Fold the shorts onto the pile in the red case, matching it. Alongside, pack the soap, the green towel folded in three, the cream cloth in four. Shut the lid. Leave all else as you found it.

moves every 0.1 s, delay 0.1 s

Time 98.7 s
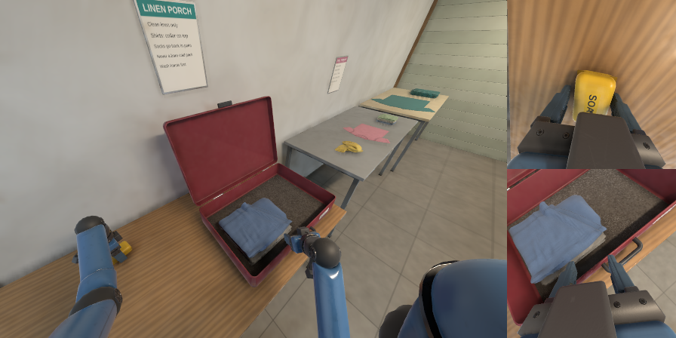C538 R541661343486574565598500521060e551660238 L347696339493600505581509442076e403635276 E488538

hold
L500501500500500500497
hold
L500501500500500500497
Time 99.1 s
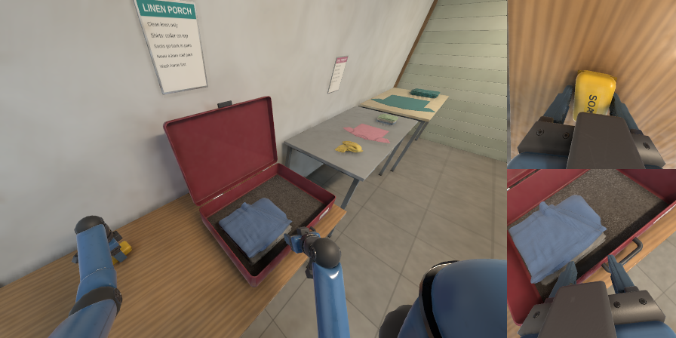C538 R541661343486574565598500521060e551660238 L347696339493600505581509442070e403634276 E488538

hold
L500500500500500500497
hold
L500500500500500500497
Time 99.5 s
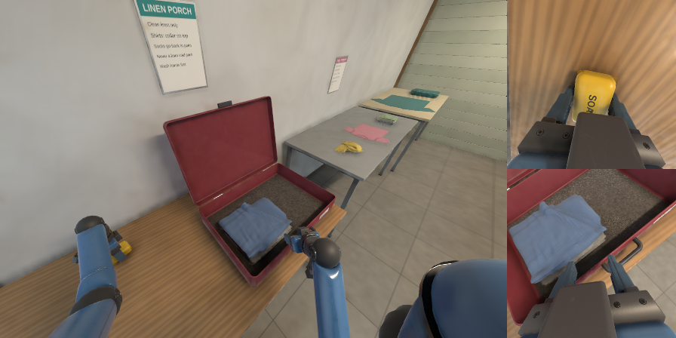C538 R541661343486574565598500521060e551660238 L347696339493600505581509442065e403634276 E488538

hold
L500500499500500500497
L500501499500500500497
L500501500500500500497
hold
L500500500500500500497
L501500500500500500497
R500497500e500496500 L500497500500500500497e500497500
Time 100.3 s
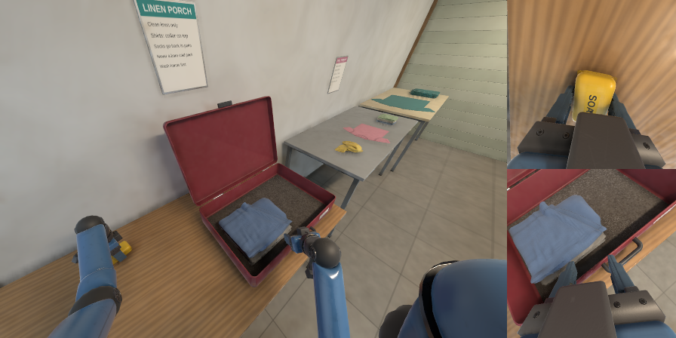C538 R541661343486574565598500521060e551660238 L347696339493600505581508442065e403634276 E488538

R500491500e500489500 L500490500500500500497e500490500
R500483499e500483500 L500482500500500500497e500483500
R501477499e500480502 L500476499500500500497e501481499
R501475500e500480503 L500475499500500500497e501480499
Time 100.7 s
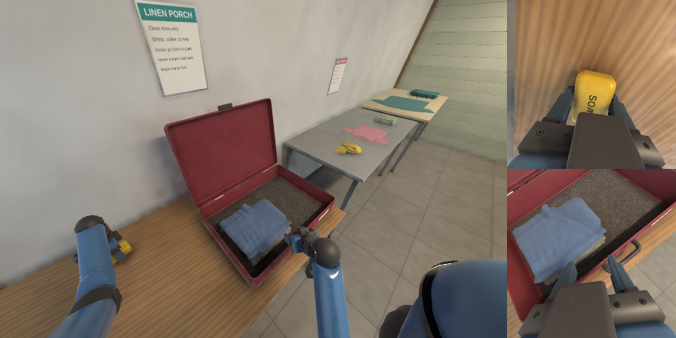C538 R540660343486574565598500521060e551659238 L347695339493600505581508442065e403633276 E488538

R500478500e500480502 L500478500500500500497e500480500
R500482500e500480500 L501481500500500500497e500480500
R500481500e500480499 L500481500500500500497e500480500
R500481500e500479499 L500481500500500500497e500480500
